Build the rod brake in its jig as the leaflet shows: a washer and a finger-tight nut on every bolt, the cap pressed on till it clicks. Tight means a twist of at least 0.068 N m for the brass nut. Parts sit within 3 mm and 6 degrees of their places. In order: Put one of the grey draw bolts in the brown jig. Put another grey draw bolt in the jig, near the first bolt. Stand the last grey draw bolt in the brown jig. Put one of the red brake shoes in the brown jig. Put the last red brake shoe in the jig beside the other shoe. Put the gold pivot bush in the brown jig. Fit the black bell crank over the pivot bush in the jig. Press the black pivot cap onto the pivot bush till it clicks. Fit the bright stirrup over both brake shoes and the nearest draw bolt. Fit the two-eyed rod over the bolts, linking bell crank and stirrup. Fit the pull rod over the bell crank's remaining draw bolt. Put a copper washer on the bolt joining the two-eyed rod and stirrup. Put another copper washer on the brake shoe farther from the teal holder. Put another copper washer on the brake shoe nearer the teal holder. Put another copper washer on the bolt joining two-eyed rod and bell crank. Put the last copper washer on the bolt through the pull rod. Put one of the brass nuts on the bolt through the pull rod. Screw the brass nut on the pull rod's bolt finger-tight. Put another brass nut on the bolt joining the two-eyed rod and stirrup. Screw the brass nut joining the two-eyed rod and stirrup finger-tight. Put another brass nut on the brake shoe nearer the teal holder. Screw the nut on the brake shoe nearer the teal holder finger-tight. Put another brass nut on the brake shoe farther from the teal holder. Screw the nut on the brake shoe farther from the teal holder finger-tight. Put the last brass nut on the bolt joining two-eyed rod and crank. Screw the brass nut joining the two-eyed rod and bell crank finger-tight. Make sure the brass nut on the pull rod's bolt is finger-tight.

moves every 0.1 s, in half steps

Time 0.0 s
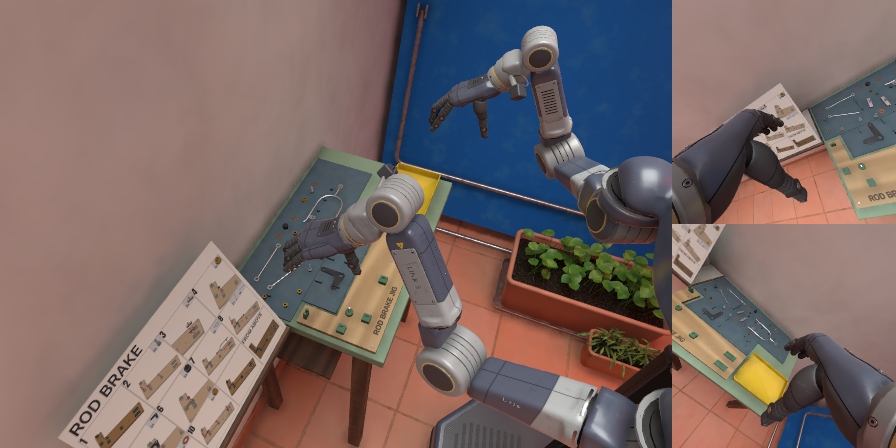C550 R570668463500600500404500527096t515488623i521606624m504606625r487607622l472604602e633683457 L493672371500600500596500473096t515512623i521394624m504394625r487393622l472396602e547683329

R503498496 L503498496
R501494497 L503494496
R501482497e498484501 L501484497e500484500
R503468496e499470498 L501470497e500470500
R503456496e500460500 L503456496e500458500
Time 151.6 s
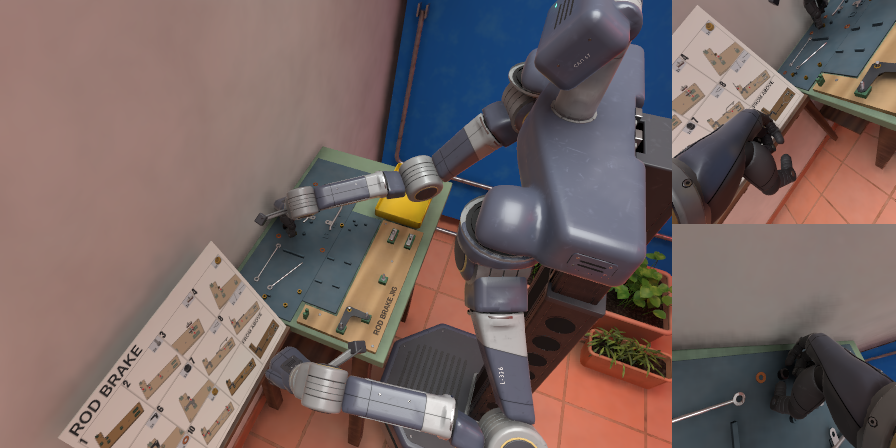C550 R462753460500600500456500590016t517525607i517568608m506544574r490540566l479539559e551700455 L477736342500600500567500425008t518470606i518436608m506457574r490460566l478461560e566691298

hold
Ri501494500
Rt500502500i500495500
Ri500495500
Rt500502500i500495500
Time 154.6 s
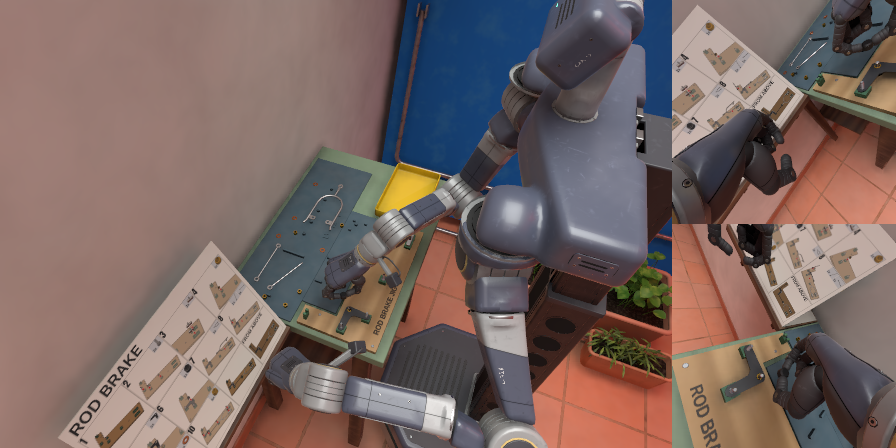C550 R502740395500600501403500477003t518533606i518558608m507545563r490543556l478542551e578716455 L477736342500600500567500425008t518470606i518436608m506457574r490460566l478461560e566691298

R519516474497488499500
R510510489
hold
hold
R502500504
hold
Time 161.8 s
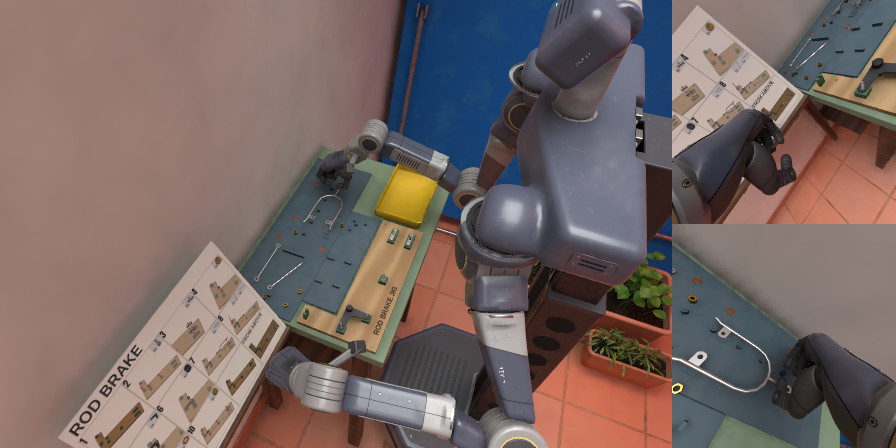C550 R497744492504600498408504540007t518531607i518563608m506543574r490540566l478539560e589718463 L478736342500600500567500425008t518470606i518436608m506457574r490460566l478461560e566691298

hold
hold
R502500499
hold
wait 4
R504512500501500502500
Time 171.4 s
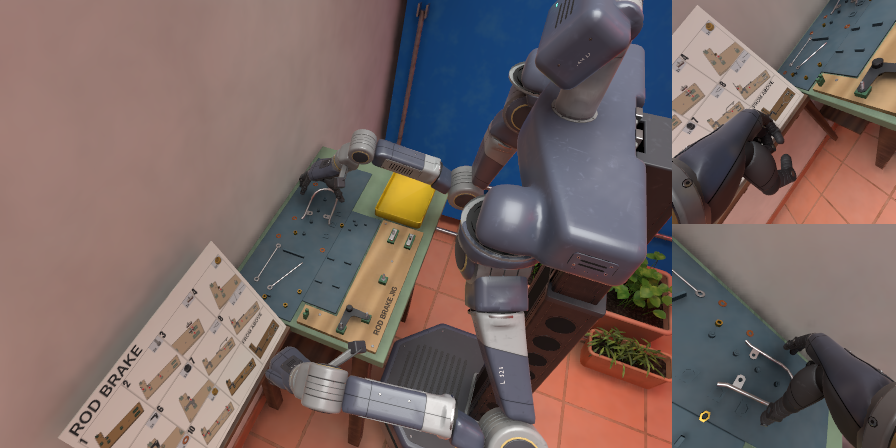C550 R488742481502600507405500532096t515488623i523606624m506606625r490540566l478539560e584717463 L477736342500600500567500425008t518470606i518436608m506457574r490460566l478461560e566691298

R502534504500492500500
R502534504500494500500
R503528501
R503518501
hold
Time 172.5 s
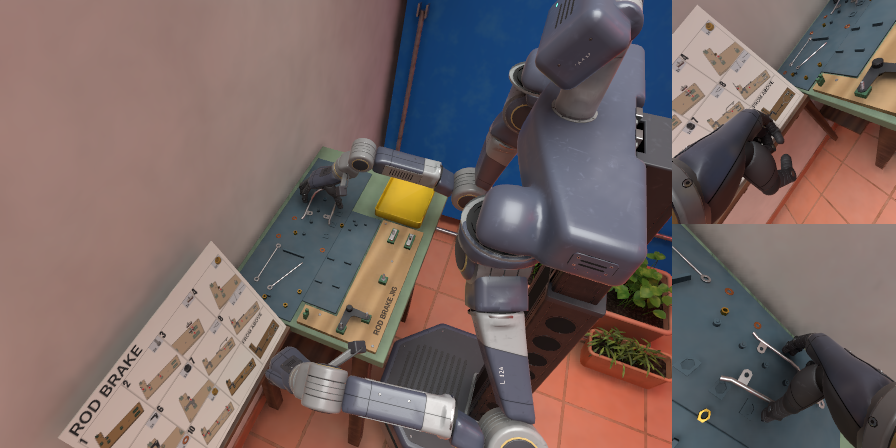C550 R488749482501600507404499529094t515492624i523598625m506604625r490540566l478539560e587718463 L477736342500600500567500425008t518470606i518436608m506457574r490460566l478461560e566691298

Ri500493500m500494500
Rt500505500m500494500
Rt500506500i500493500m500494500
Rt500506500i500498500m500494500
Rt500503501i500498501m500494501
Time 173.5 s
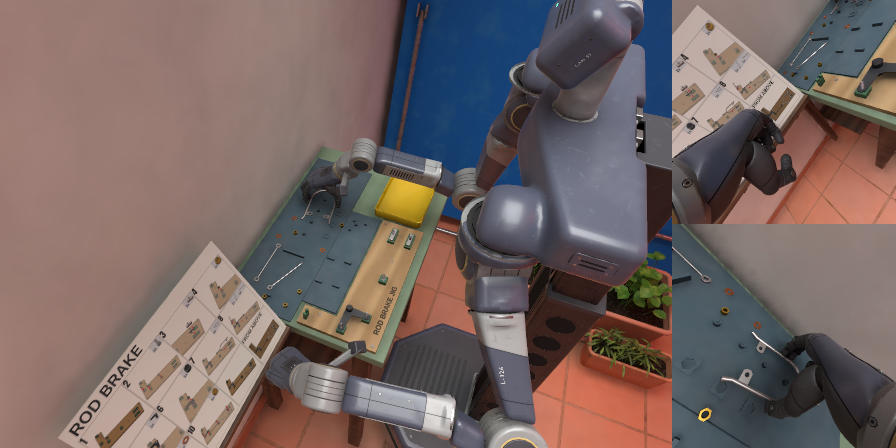C550 R488748482501600507404499529077t515501624i523593625m506593625r490540564l479539558e587718462 L478736342500600500567500425008t518470606i518436608m506457574r490460566l478461560e566691298

Rt500509501i500494501r500501498l500501498
hold
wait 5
R506478498
R508454494499498498500
R513440486500486500500t501506500i500495500m500497500r500500499
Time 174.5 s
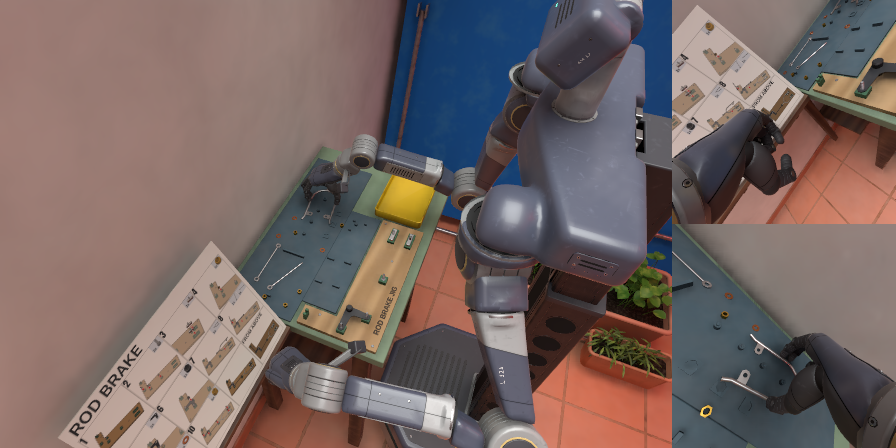C550 R489745482502600507404499529067t515507625i523588626m506591625r490541563l479540556e586717463 L477736342500600500567500425008t518470606i518436608m506457574r490460566l478461560e566691298

R523440477498472501500t500505500i500496500m500496500l500500499
R503502501500502500500t500499499i500499500r500499504l500499503
Rt500501499i500496500m501495500
R494512507500506500500t500502500i500496500m501495500
R501498502t500504500m500495500
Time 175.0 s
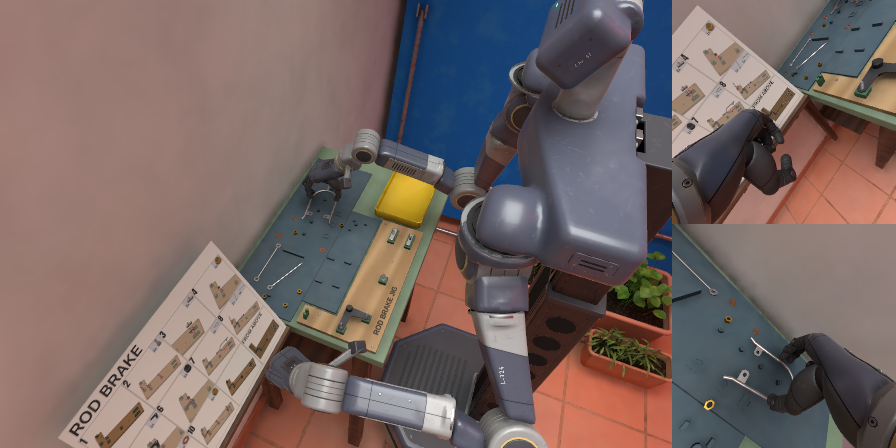C550 R489741480501600507403499525057t515511624i523582626m507584625r490540566l478539559e586717463 L477736342500600500567500425008t518470606i518436608m506457574r490460566l478461560e566691298

Rt500504500i500496500m500495500
Rt500504500i500495500m500495500
Rt500504500i500495500m500495500
Rt500504500i500494500m500495500
Rt500504500i500494500m500495500
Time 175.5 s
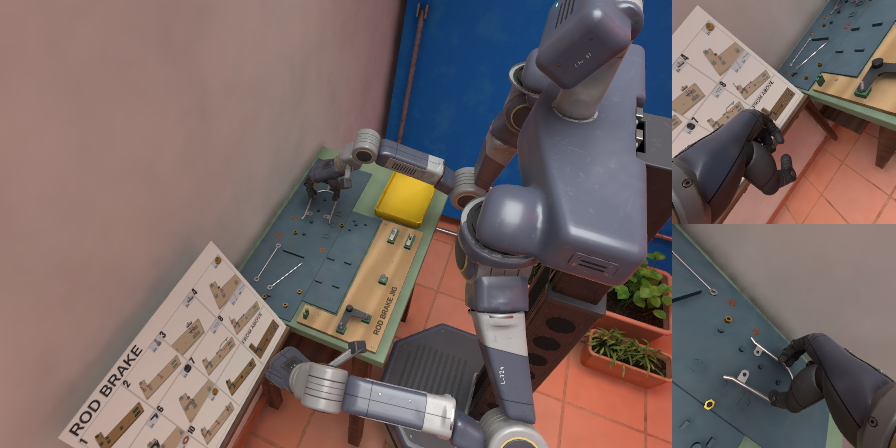C550 R489741480501600507403499525044t515517624i523575626m506577625r490540566l478539559e586717463 L478736342500600500567500425008t518470606i518436608m506457574r490460566l478461560e566691298

Rt500495500i500506500m500505500
Rt500486500i500516500m500515500
Rt500477500i500525500m500523500
Rt500475499i500522500m500525500
Rt500482498i500514499
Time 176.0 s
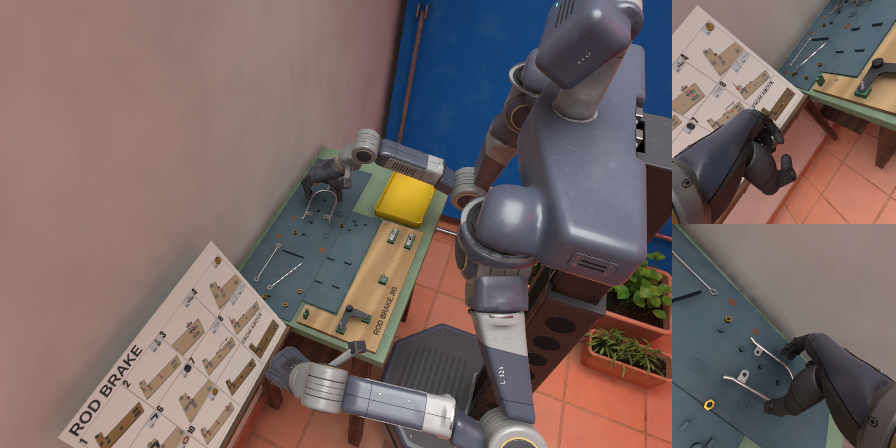C550 R489741480501600507403499525077t515501625i524593626m506593626r490540566l478539559e586717463 L478736342500600500567500425008t518470606i518436608m506457574r490460566l478461560e566691298

Ri500509498
hold
hold
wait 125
Ri499500500m499495500
Ri496500500m498475496
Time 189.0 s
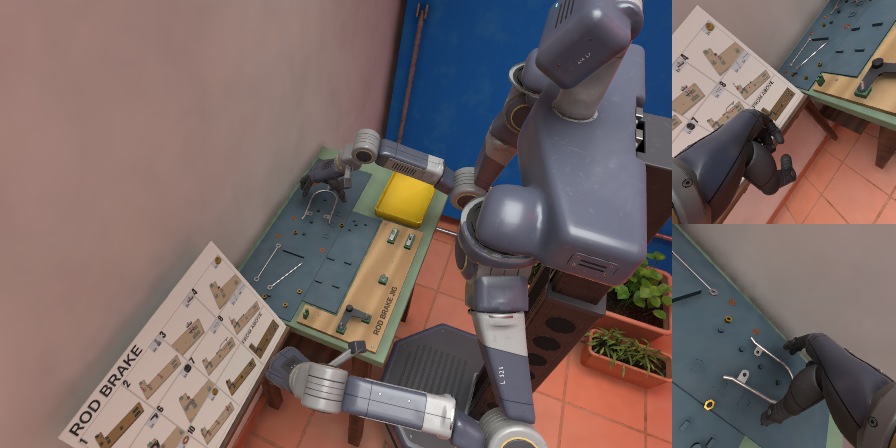C550 R489741480501600507403499525096t515488623i523606624m506605626r490540566l478539559e586717463 L477736342500600500567500425008t518470606i518436608m506457574r490460566l478461560e566691298

Ri494500500m498449478
Ri493500500m500446455
Rm502465459
hold
hold
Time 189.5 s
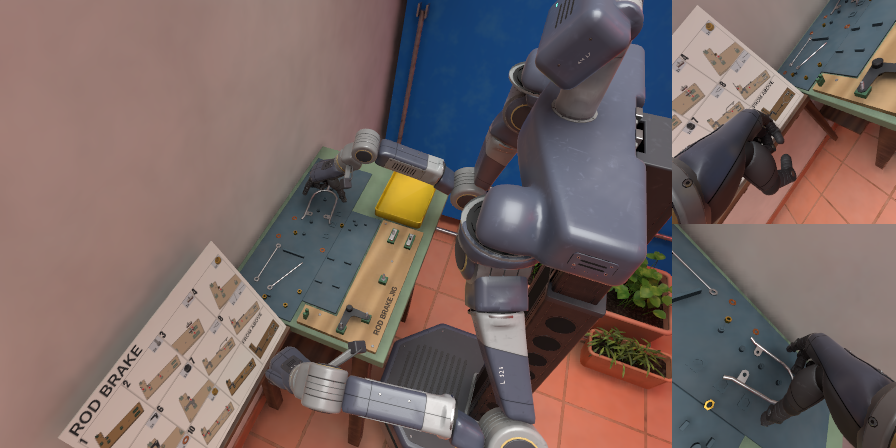C550 R489741480501600507403499525072t515488623i516606624m506544581r490540566l478539559e586717463 L477736342500600500567500425008t518470606i518436608m506457574r490460566l478461560e566691298

Rm500499494
hold
Rm500500496
hold
hold
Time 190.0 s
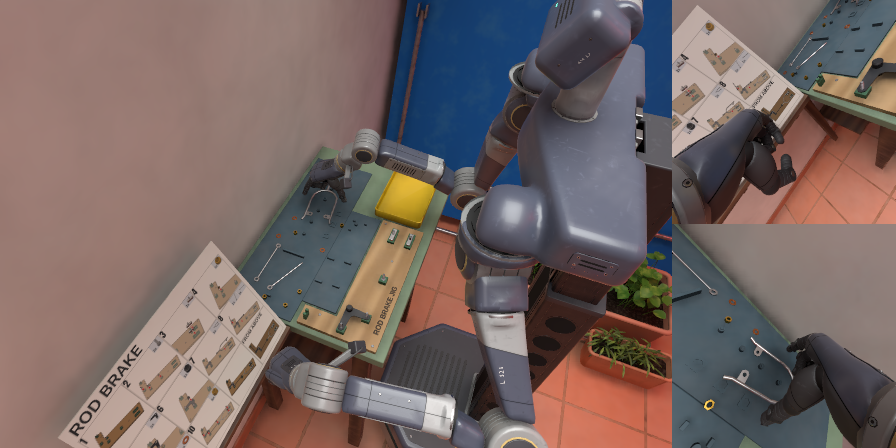C550 R489741480501600507403499525072t515488623i515606624m506544575r490540566l478539559e586717463 L477736342500600500567500425008t518470606i518436608m506457574r490460566l478461560e566691298

R504498520498500501500t500510502i500489502
R508498540496500502500t500516501i500482498
R511500565494500501500t500516498i500483496
R514500583492500501500t500511494i500487488
R513504581492502501500t500510487i500488485
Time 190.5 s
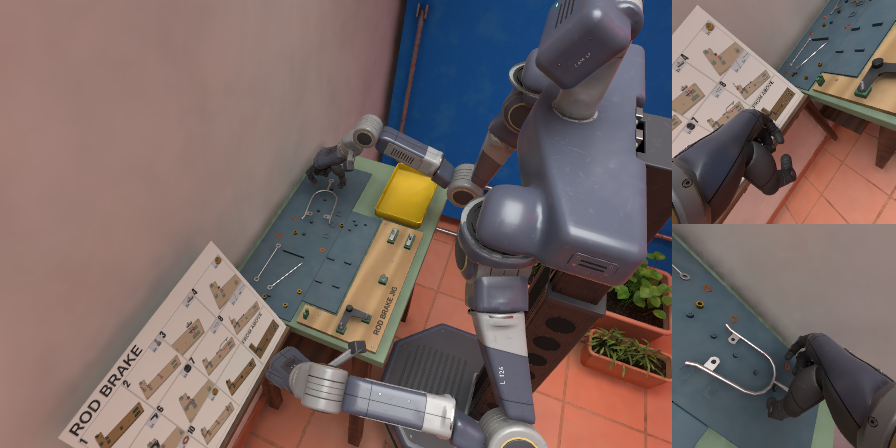C550 R491741493501600503403500525044t515506622i516585619m506544575r490540566l478539559e586717465 L477736342500600500567500425008t518470606i518436608m506457574r490460566l478461560e566691298

R511510565494502502500t501510485i501489488
R508514540496500502500t501512488i501490494
R507514521t501512494i501491499
R504510509t501510498i502489500
Rt501510499i501495500
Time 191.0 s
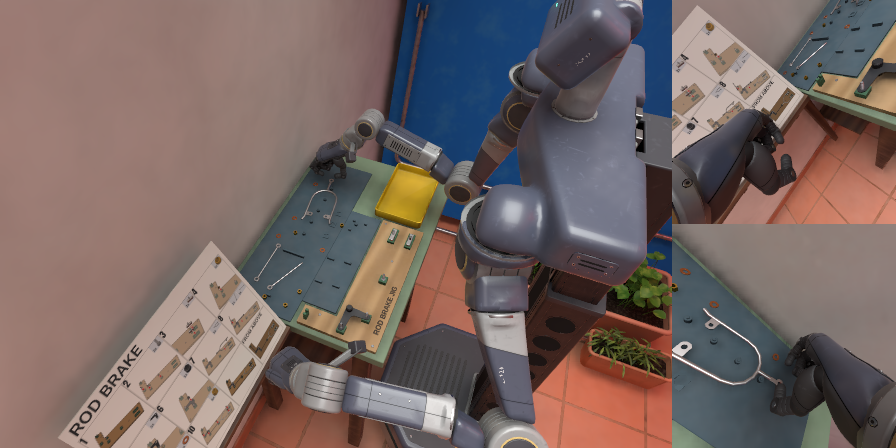C550 R493744503500600499403500525016t517524607i518566608m506544575r490540566l478539559e585716468 L478736342500600500567500425008t518470606i518436608m506457574r490460566l478461560e566691298

Ri501495500
Rt501505500
Rt500496500
Rt500499499i501494498m500500498r500500498l501500499
Rt500501500i500499500m500500499r500501500l501500500
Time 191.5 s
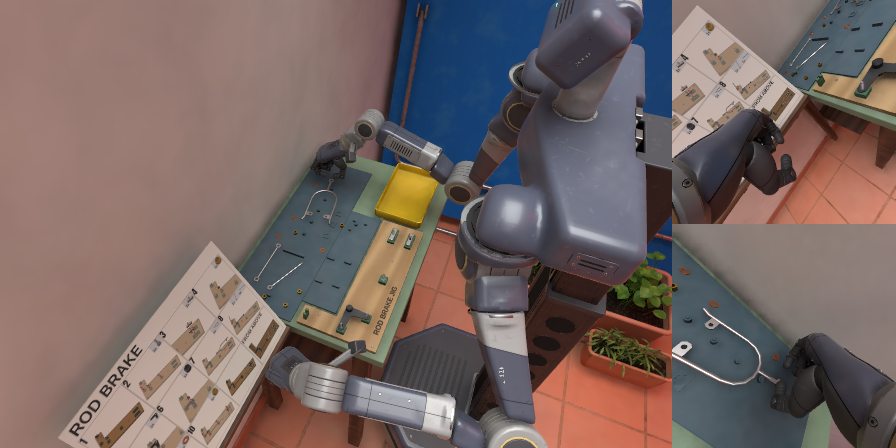C550 R493744503500600500403500525011t517527606i518562608m506544574r490540566l479539559e585716468 L478736342500600500567500425008t518470606i518436608m506457574r490460566l478461560e566691298

Rt500504498i500496498m500500499r500500499
Rt500502501i499503501m500500501r500500501l500500501
Rt500501500
hold
Ri500501500
hold
R503502501
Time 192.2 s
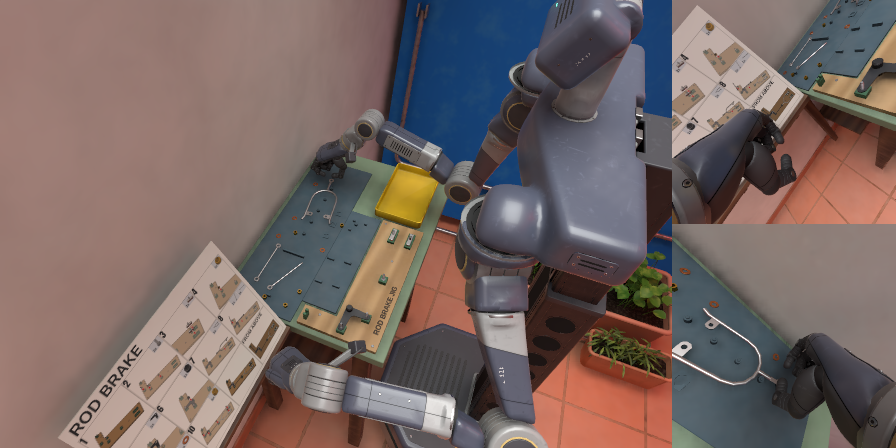C550 R493744503500600500403500525008t518531606i518563608m506543574r490540566l479539560e585716468 L478736342500600500567500425008t518470606i518436608m506457574r490460566l478461560e566691298

R502514499
R502526499
R504532498
R504534498
R502528499503502501500
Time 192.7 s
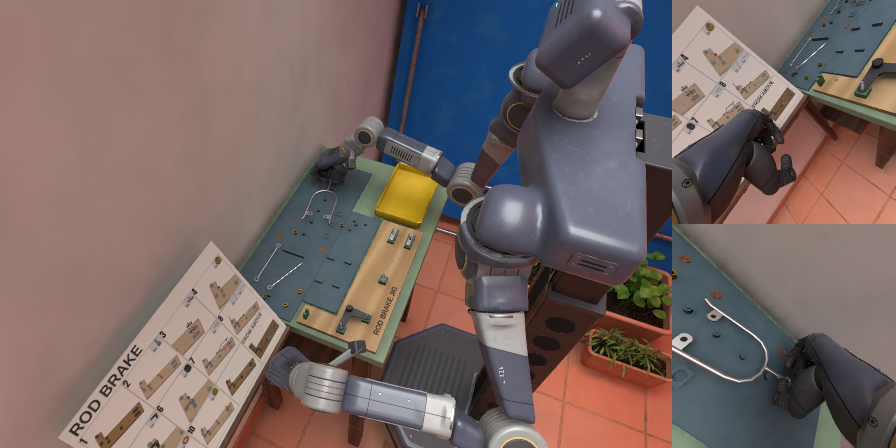C550 R493751503500600500403500526008t518531606i518563608m506543574r490540566l479539560e587717466 L478736342500600500567500425008t518470606i518436608m506457574r490460566l478461560e566691298

R502518499
R503508501500500500500
hold
hold
Rt500504500i500497501
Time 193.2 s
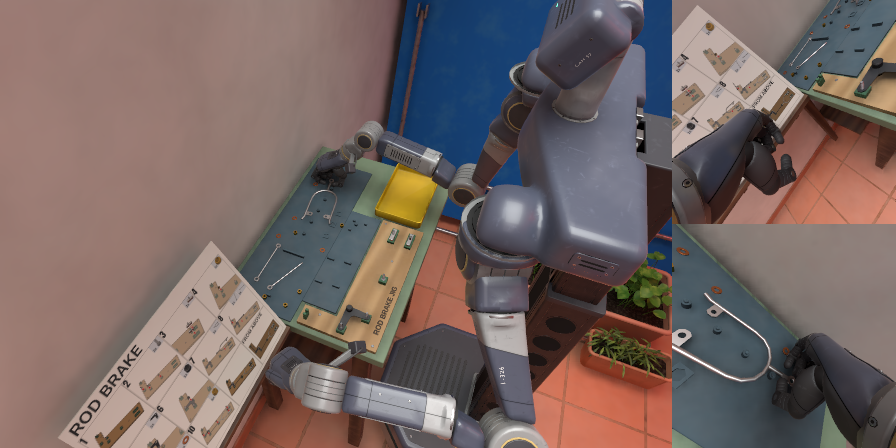C550 R492753503500600501403500526007t518531606i518563607m506543574r490540566l479539560e587717466 L478736342500600500567500425008t518470606i518436608m506457574r490460566l478461560e566691298

Ri500496501
hold
Rt500503500i500496500
Ri501496500
Ri501496500
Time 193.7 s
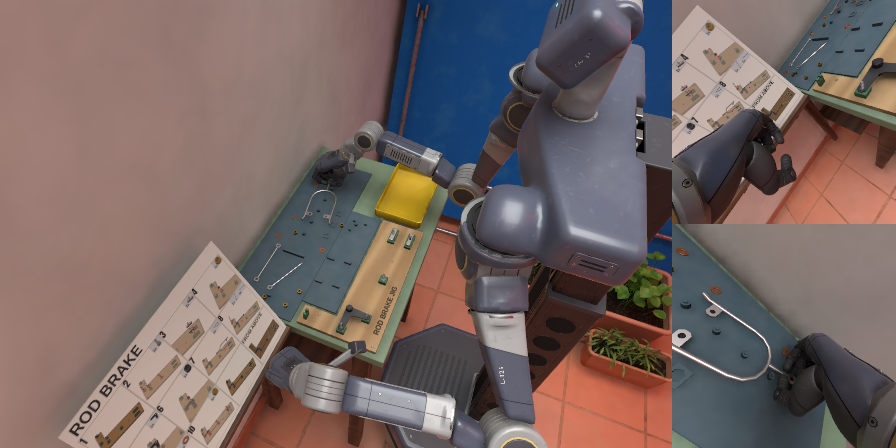C550 R492753503500600501403499526001t518535606i518559607m506543574r490540566l479539560e587717466 L478736342500600500567500425008t518470606i518436608m506457574r490460566l478461560e566691298

Rt500502500i501496501
Rt500502500i500496501
Rt500498500i500496501
Rt500500499i500499499
Rt500502498i500498498m500500498r500500498l500500498
R504504500t500504498m500500497r500500497
R504494500t500504499i500497500m500500497l501500497
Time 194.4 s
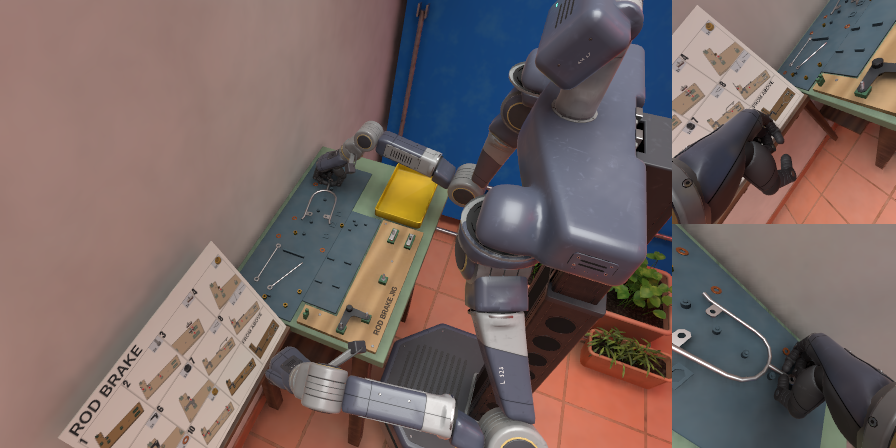C550 R492753503500600501403500526000t518536605i519555606m506544572r490540565l479539558e587717466 L477736342500600500567500425008t518470606i518436608m506457574r490460566l478461560e566691298

R506484499t501504499m500500497r500500497
R508476503500504500500t501504498i501496498m500500497r500500497l501501498
R514476507500510500500t501506498i501495497m500500497l500501498
R519484509500516500500m500500497r500501498
R522496510500518500500i501494497m500500497r500501498l500501498
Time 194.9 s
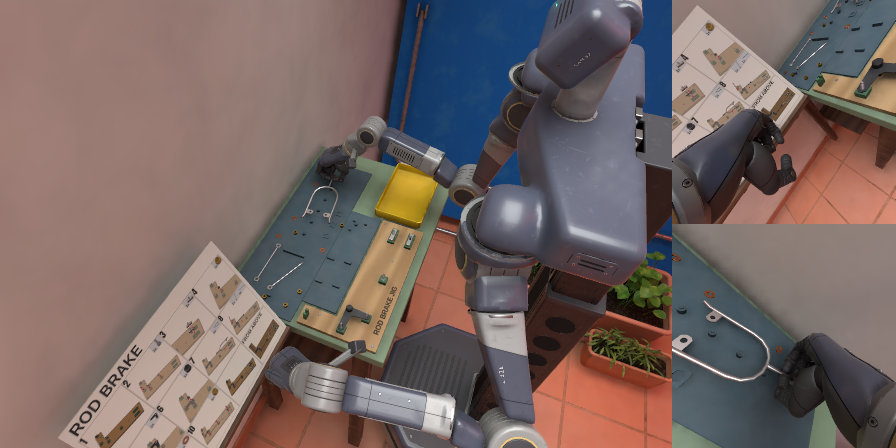C550 R495749504500600500406500533000t518537606i519554608m506544568r490540561l479540555e588717465 L478736342500600500567500425008t518470606i518436608m506457574r490460566l478461560e566691298

R516504506500512500500t500507496r500501498
R508506503500506500500t501508496i502493496m500501498r500501498l500501498
R503504503
Rt501509495i501492495m500501498r499501498l500501498
hold
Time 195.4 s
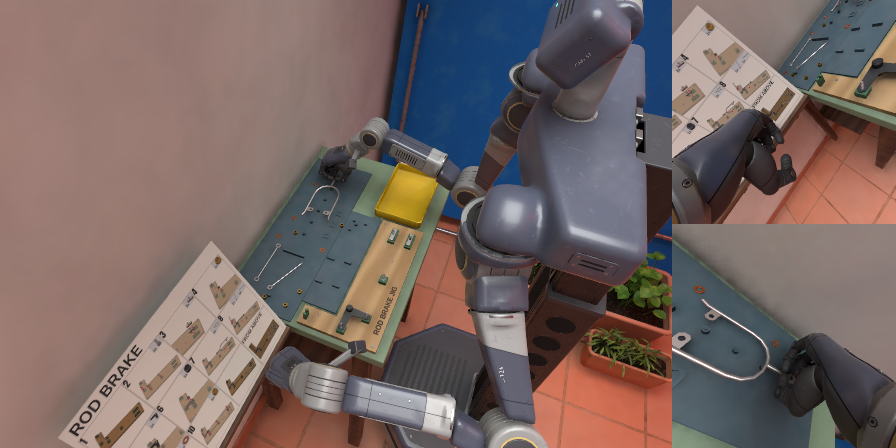C550 R497750505500600500408500538000t518538606i520554608m506545565r490542558l478541552e589718464 L478736342500600500567500425008t518470606i518436608m506457574r490460566l478461560e566691298

hold
Rt501508496m500500499r500501498
hold
R503498501501500502500
R504500498508500509500
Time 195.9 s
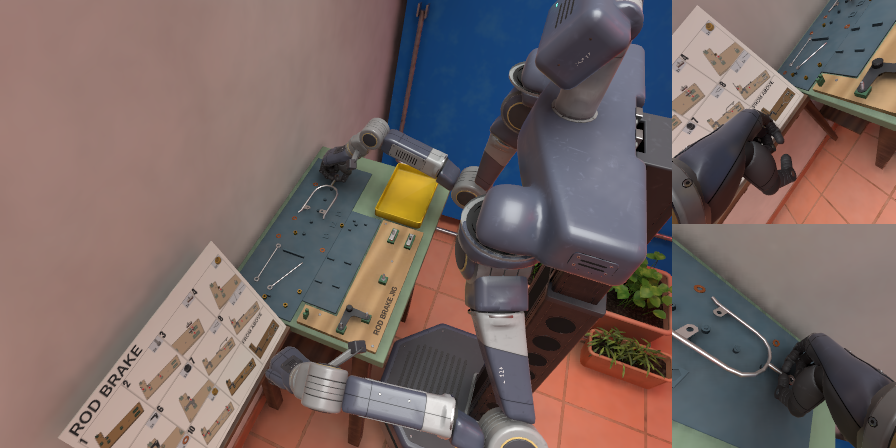C550 R497750505500600501408500538000t518538606i519555608m506545563r490543556l478542551e589718464 L477736342500600500567500425008t518470606i518436608m506457574r490460566l478461560e566691298

R506500498513498516500
R506500498510498513500
R503502501t500506497i501493496
Rt500502499i500498499
Rt500499500i500501500
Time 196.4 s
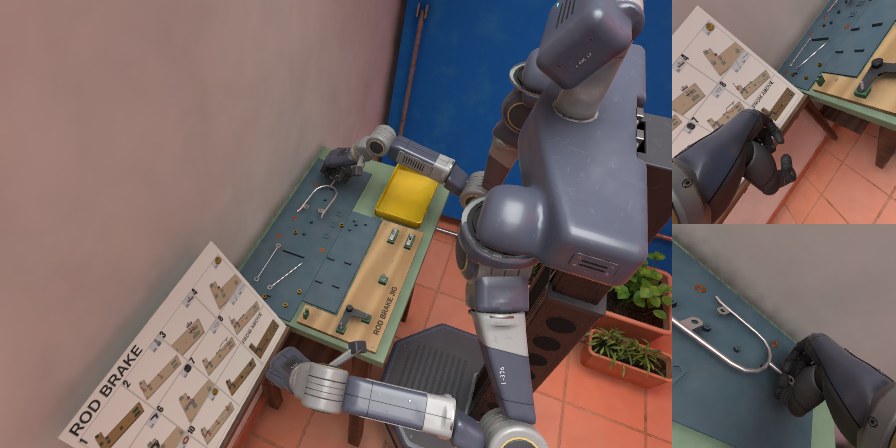C550 R497750505491599508408489537000t518538606i519555608m506545563r490543556l478542551e594719461 L478736342500600500567500425008t518470606i518436608m506457574r490460566l478461560e566691298

Rt500497500i500502500
Rt500496501i500504500
Rt500495501i499505500
Rt500494500i499507499m500499505r500500503l501498502
Rt500497500i499505500m500498507r500499504l500499503
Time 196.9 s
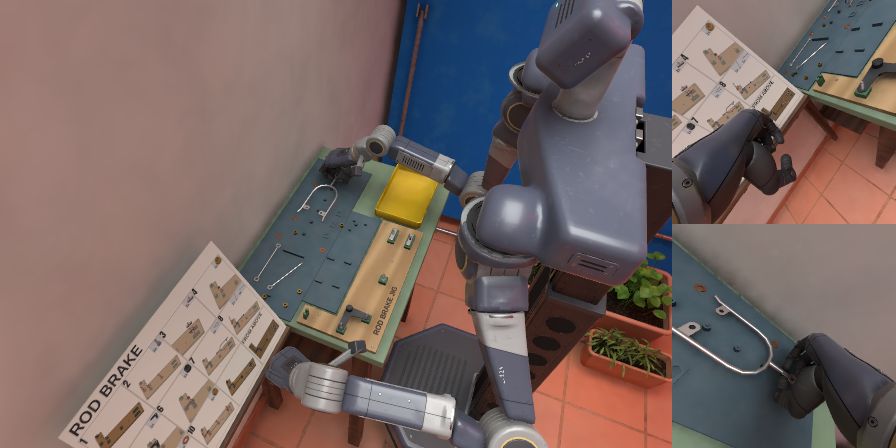C550 R497750505492599508408489537005t518532607i518560608m506544564r490543556l478541552e594719461 L478736342500600500567500425008t518470606i518436608m506457574r490460566l478461560e566691298

Rm500498508r500498507l501498506
Rm500500506r500499504l500499505
Rm500501504r500501503l500500503
Rm500501502r500500502l500500502
Rm500500501r500500502
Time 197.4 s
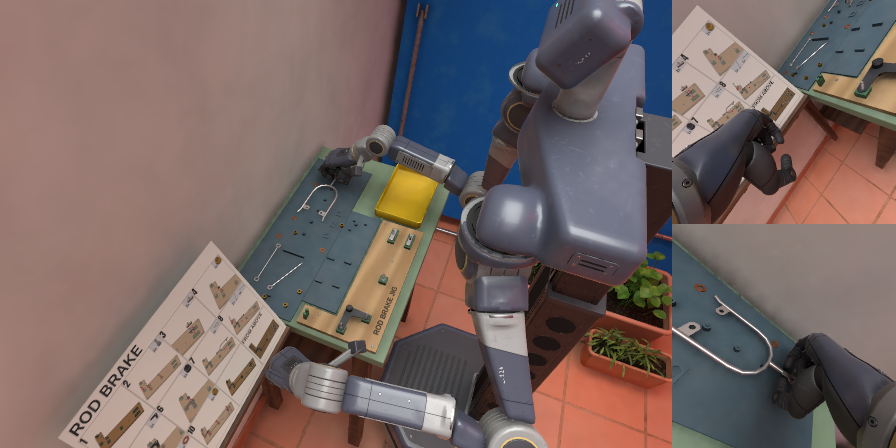C550 R497750505492599508408489537007t518531607i518563608m506544573r490541564l478540558e594719461 L478736342500600500567500425008t518470606i518436608m506457574r490460566l478461560e566691298

Rm500500501
R503496501r500499501l500500501
R503486501r500499501
R503476501
R502468499r500500501
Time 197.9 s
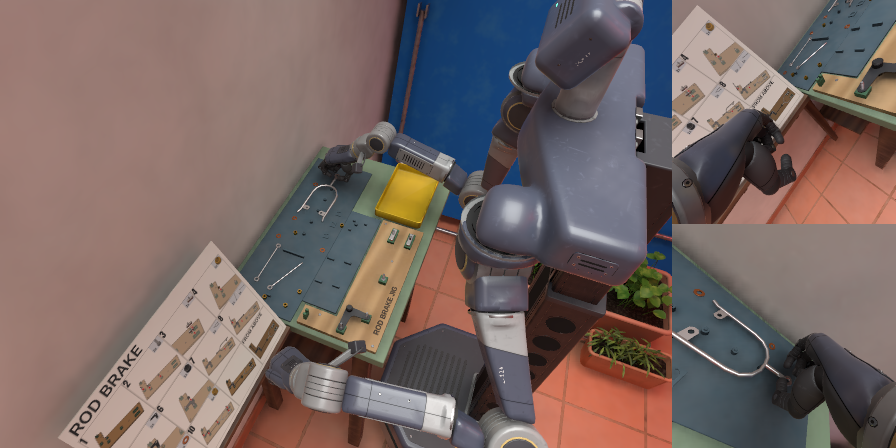C550 R497747505492599508408489537007t518531607i518563608m506543574r490540565l478540559e594719461 L478736342500600500567500425008t518470606i518436608m506457574r490460566l478461560e566691298

R502462499
R502466499
R503474501
R503486501
hold
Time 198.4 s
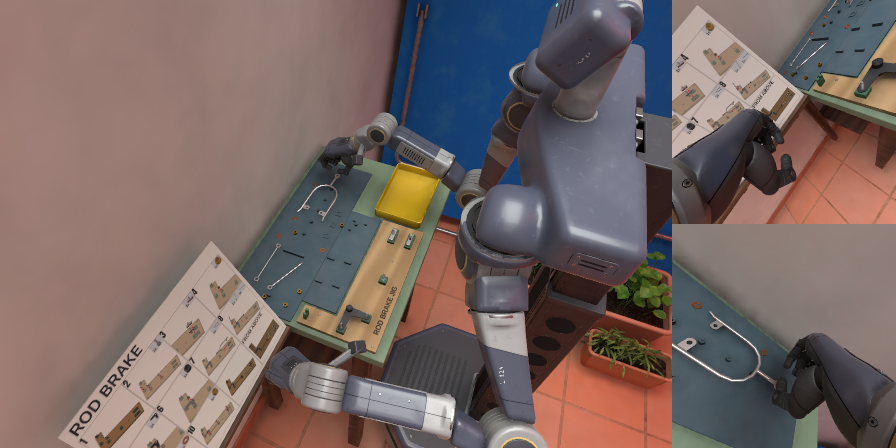C550 R497740505492599508408489537007t518531607i518563608m506543574r490541566l478540559e592718462 L478736342500600500567500425008t518470606i518436608m506457574r490460566l478461560e566691298

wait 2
Rt500497504i500504506m499500504
Rt500486514i500517515m499504521
Rt501471518i502531517m498525543
Rt500466512i504534509m500549544
Rt499471503i506524501m500558529
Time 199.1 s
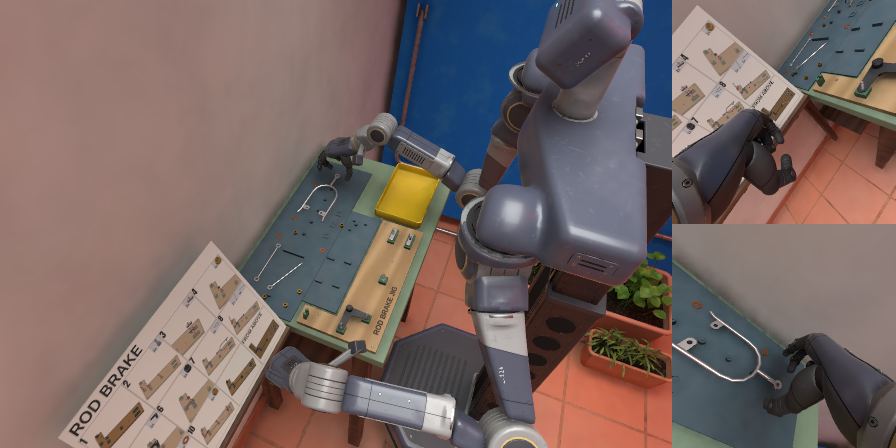C550 R497740505492599508408489537059t518505625i519594626m504565616r490541566l478540559e592718462 L478736342500600500567500425008t518470606i518436608m506457574r490460566l478461560e566691298

Rt497484498m502536509
Rt497492499i503504499m501520501
hold
hold
Ri500501500
hold
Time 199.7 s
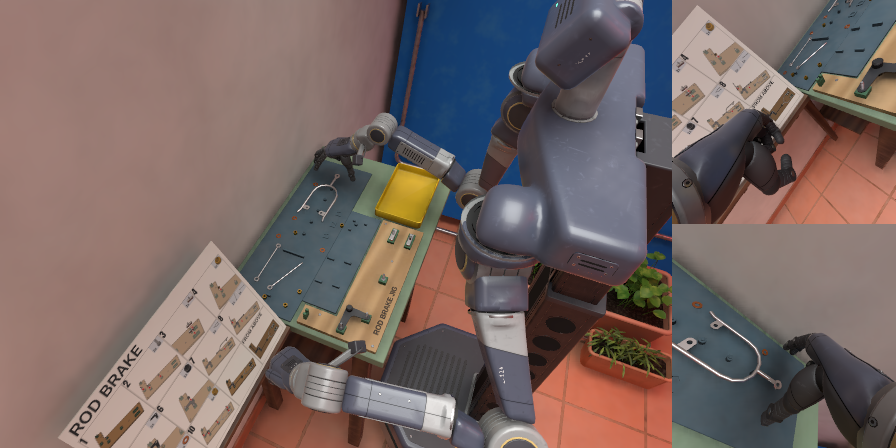C550 R497740505492599508408489537096t515488623i524606624m506606626r490541566l478540559e592718462 L478736342500600500567500425008t518470606i518436608m506457574r490460566l478461560e566691298

hold
R497486493
R491474480499502498500
R475476452499508492500
R461486430499512487500
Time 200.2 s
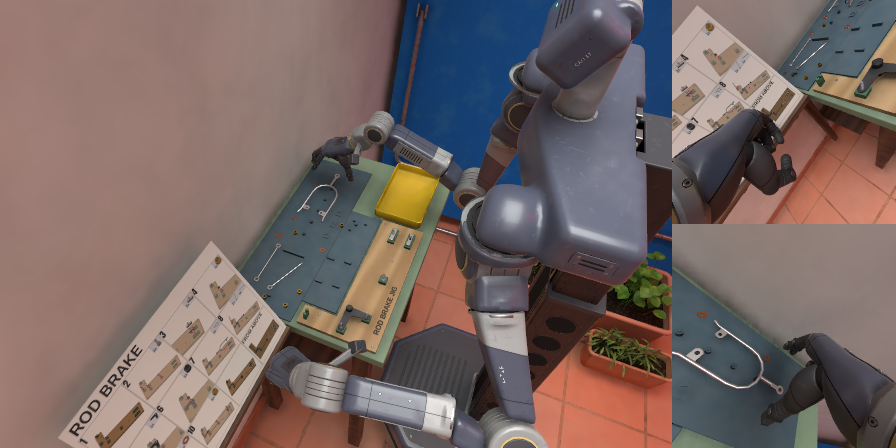C550 R494737500494600507409492540096t515488623i524606624m506606626r490541566l478540559e589718463 L478736342500600500567500425008t518470606i518436608m506457574r490460566l478461560e566691298

R461498430499510487500
R468508442500508489500
R481514460499506494500
R491516480
R499512494
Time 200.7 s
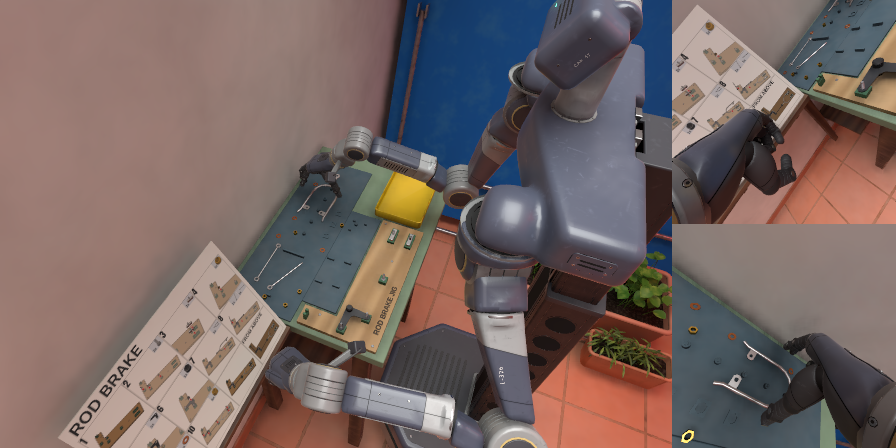C550 R487738486503600507411500546096t515488623i524606624m506606626r490541566l478540559e581716464 L477736342500600500567500425008t518470606i518436608m506457574r490460566l478461560e566691298

hold
hold
hold
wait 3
R504512500
R504526500
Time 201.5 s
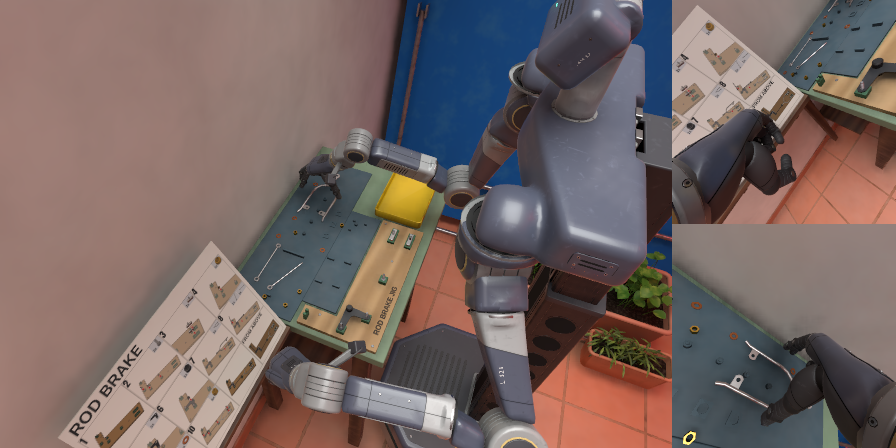C550 R487741486503600507411499546096t515488623i524606624m506606626r490541566l478540559e582716463 L477736342500600500567500425008t518470606i518436608m506457574r490460566l478461560e566691298

R504534500502500499500
R504532500
R504526498
R504516500
R503508501
